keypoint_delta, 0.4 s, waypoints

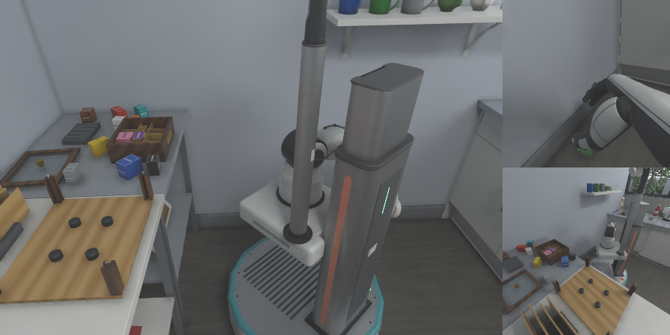R 634 1159 1388, -33 70 63, 89 1 45, 85, tips 21 13 177, 34 119 178, 9 120 178, -14 57 94, -30 56 84. Base. Camera 1441, -1 55 83, 100 1 0

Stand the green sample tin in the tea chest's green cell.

R499592500497499498505499502t500500500i500500500m500500500r500500500l500500500 B500500500
